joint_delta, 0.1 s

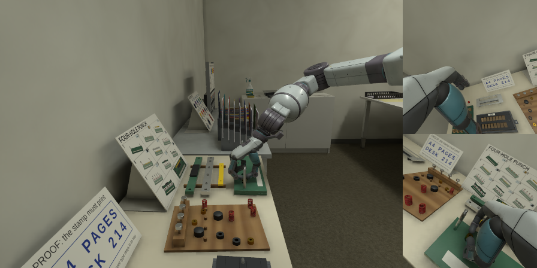R joints 93 77 -91 118 42 -45 64, 646 -365 35, 1 9 -100, 100 -2 1, 3, tips 25 41 133, 28 72 135, 9 56 79. L joints 136 41 -72 100 76 -102 61, 725 149 589, 0 0 -100, -99 -12 0, 119, tips 22 14 152, 30 -130 154, 6 -130 154. Torso joints 451. Camera 868 541 479, -7 -96 -26, -100 8 -4

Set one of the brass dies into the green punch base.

R489512502481544568488498t501509496i501493496m500500500
